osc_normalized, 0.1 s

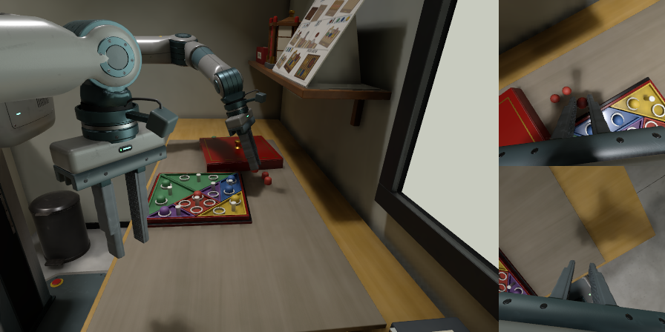R 470 -441 969, 0 0 -100, -64 -76 0, 31. L 725 6 896, 33 -12 -94, -37 -93 -1, 24. Base. Camera 598 -800 1247, 12 91 -40, 99 -12 4

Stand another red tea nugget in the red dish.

[0.000, 0.000, 0.000, 0.000, 0.000, 0.000, 0.52, -0.130, -0.111, -0.001, 0.000, 0.001, -0.082, 0.67, 0.000, 0.000, 0.000]
